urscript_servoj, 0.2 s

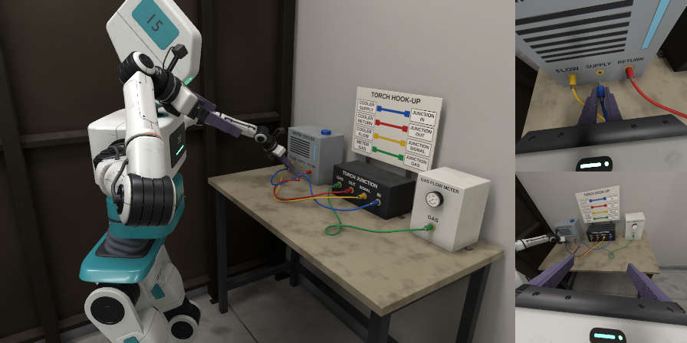R joints 98 61 -19 139 -67 89 66, 292 -130 1285, 62 61 -50, 55 -79 -29, 128. L joints 89 82 -109 78 63 -36 -133, 543 679 886, 58 35 -74, 52 -85 0, 16. Torso joints 357. Base. Camera 390 -1078 1470, -1 95 -33, 100 1 1
servoj([1.7078, 1.0627, -0.3398, 2.4267, -1.1662, 1.5542, 1.1528]) # right
rq_move(0) # right
servoj([1.5605, 1.4271, -1.9027, 1.3574, 1.1018, -0.6227, -2.3260]) # left
rq_move(222) # left
set_torso([0.357])
set_base([0.000, 0.000, 0.0000])

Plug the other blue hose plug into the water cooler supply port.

servoj([1.7070, 1.0628, -0.3399, 2.4266, -1.1666, 1.5539, 1.1522]) # right
servoj([1.5529, 1.3669, -1.8959, 1.2615, 1.1799, -0.6141, -2.4072]) # left
rq_move(254) # left
set_base([0.000, 0.000, -0.0001])
